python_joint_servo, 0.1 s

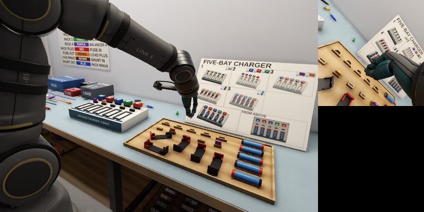R joints 10 5 -17 111 43 30 -58, 504 -141 912, 14 0 -99, 99 1 14, 0, tips 12 37 103, 19 39 105, 4 47 106. Torso joints 406. Base. Camera -40 -338 1130, 82 48 -32, 51 -86 3
arm.servo_j([0.179, 0.082, -0.290, 1.933, 0.751, 0.521, -1.014])
arm.gripper.move(0.000)
arm.move_thumb(0.012, 0.037, 0.103)
arm.move_index(0.019, 0.039, 0.105)
arm.move_middle(0.004, 0.047, 0.106)
torso.move(0.406)
base.move(0.000, 0.000, 0.000)

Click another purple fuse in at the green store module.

arm.servo_j([0.034, 0.021, -0.211, 1.960, 0.479, 0.425, -0.627])
arm.move_thumb(0.014, 0.047, 0.100)
arm.move_index(0.017, 0.034, 0.102)
arm.move_middle(0.004, 0.041, 0.103)
